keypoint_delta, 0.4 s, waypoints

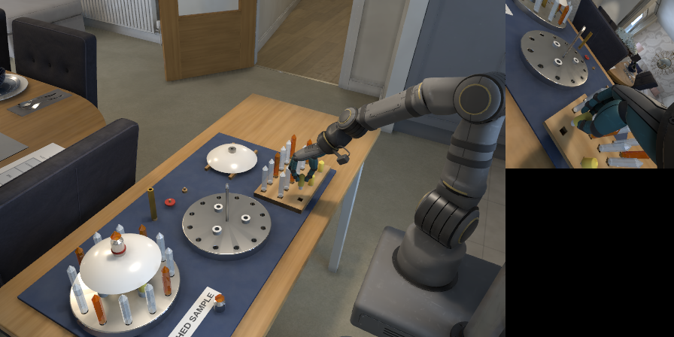R 166 676 898, -1 100 1, -97 -1 24, 12, tips 13 27 104, 20 51 105, 6 52 105. Base. Camera 1607, 2 59 81, 100 -4 0

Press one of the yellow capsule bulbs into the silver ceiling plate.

R470447468491500501513500495t501509497i499497499m500495498 B500500500
